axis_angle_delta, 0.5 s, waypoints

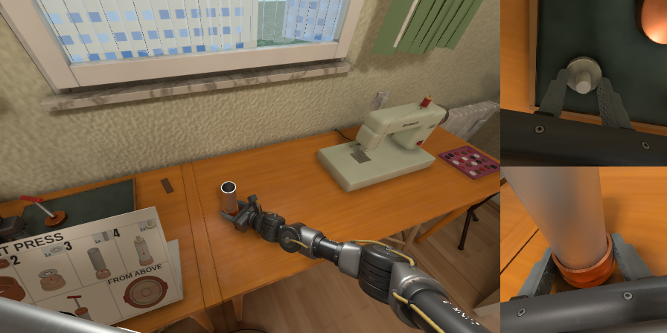R 560 194 778, 44 82 -37, 88 -47 0, 64. L 276 811 796, 0 0 -100, 54 -84 0, 36. Base. Camera 131 46 1463, 70 12 -71, 19 -98 2

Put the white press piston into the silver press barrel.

right position: 0.0 0.0 0.0; rotation: 0.99 0.15 0.00 0.1; gripper: 5.0
left position: 0.0 0.0 0.0; rotation: 0.45 -0.78 0.42 0.1; gripper: 0.9
base: 0.0 0.0 0.0
